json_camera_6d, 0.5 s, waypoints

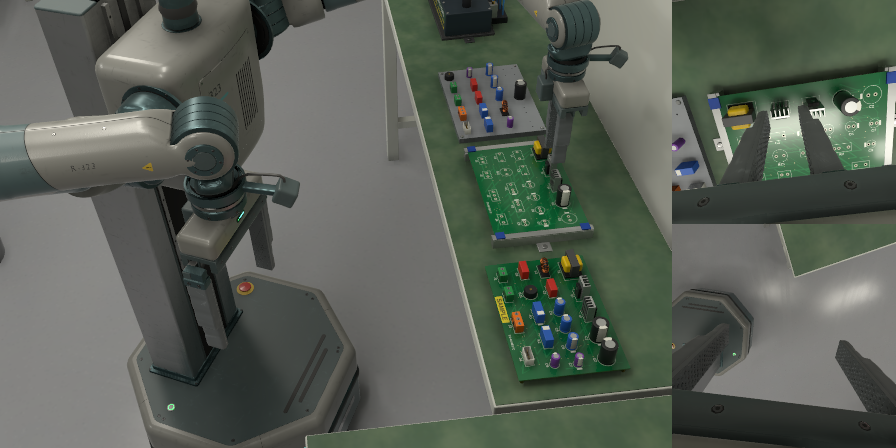R -121 95 1035, 7 72 69, -37 66 -65, 128. L 407 -139 1495, 7 72 69, 8 68 -73, 35. Base. Camera 1039, -7 -72 -69
{"right": {"position": [-0.121, 0.095, 1.035], "rotation": [0.926, 0.210, -0.313, -0.370, 0.662, -0.652], "gripper": 0.128}, "left": {"position": [0.407, -0.139, 1.495], "rotation": [0.994, -0.109, 0.007, 0.080, 0.681, -0.728], "gripper": 0.035}, "base": [0.000, 0.000, 0.000]}

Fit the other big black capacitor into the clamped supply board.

{"right": {"position": [-0.121, 0.095, 1.035], "rotation": [0.926, 0.209, -0.314, -0.370, 0.661, -0.653], "gripper": 0.128}, "left": {"position": [0.396, -0.283, 1.647], "rotation": [0.994, -0.106, 0.010, 0.080, 0.684, -0.725], "gripper": 0.035}, "base": [0.000, 0.000, 0.000]}
